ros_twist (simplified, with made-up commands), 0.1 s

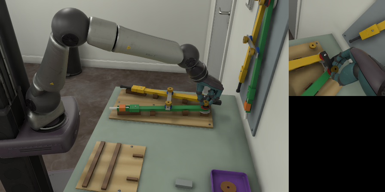R 650 -41 65, -2 0 -100, 97 26 -2, 16, tips 15 32 124, 24 63 125, 7 62 125, -10 40 59, -21 40 54. Base. Camera 334 -785 593, 9 83 -54, 99 -12 -1

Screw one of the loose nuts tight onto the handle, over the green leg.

twist: {linear: {x: 0.002, y: 0.004, z: -0.008}, angular: {x: 0.01, y: 0.00, z: -1.29}}
gripper: {position: 0.001}
thumb: {thumb_x: 0.000, thumb_y: 0.000, thumb_z: 0.000}
index: {index_x: 0.000, index_y: 0.000, index_z: 0.000}
middle: {middle_x: 0.000, middle_y: 0.000, middle_z: 0.000}
ring: {ring_x: 0.000, ring_y: 0.000, ring_z: 0.000}
little: {little_x: 0.000, little_y: 0.000, little_z: 0.000}
cmd_vel: {linear: {x: 0.000, y: 0.000}, angular: {z: 0.00}}
